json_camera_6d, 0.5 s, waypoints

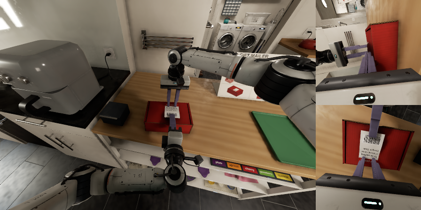R 78 -5 585, 0 71 70, -100 -5 5, 26. L 70 60 515, 7 -59 80, -1 80 60, 0. Base. Head 0 45. Camera 1364, 0 -71 -70
{"right": {"position": [0.078, -0.005, 0.585], "rotation": [-0.075, 0.700, -0.711, -0.997, -0.052, 0.054], "gripper": 0.026}, "left": {"position": [0.070, 0.060, 0.515], "rotation": [0.997, 0.052, -0.050, -0.012, 0.803, 0.596], "gripper": 0.000}, "base": [0.000, 0.000, 0.000], "head": [-0.001, 0.781]}

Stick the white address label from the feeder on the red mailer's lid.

{"right": {"position": [0.076, 0.002, 0.565], "rotation": [-0.075, 0.700, -0.711, -0.997, -0.052, 0.054], "gripper": 0.026}, "left": {"position": [0.070, 0.060, 0.515], "rotation": [0.997, 0.052, -0.050, -0.012, 0.804, 0.595], "gripper": 0.000}, "base": [0.000, 0.000, 0.000], "head": [-0.004, 0.780]}
